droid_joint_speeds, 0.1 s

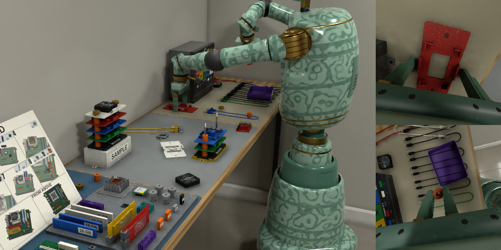R joints 114 33 -101 127 147 -130 50, 362 -181 201, 0 -39 -92, -100 0 0, 19. L joints 84 7 -91 47 108 -92 69, 612 86 14, 1 -1 -100, 0 100 -1, 95. Torso joints 292. Base. Camera -250 2050 698, 36 -87 -34, -92 -39 1

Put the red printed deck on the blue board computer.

[0.00, 0.00, 0.00, 0.00, 0.00, 0.00, 0.00, 0.87, 0.00, -0.01, 0.00, -0.03, 0.01, -0.01, -0.01, 0.37, 0.000, 0.000, 0.000, 0.00]
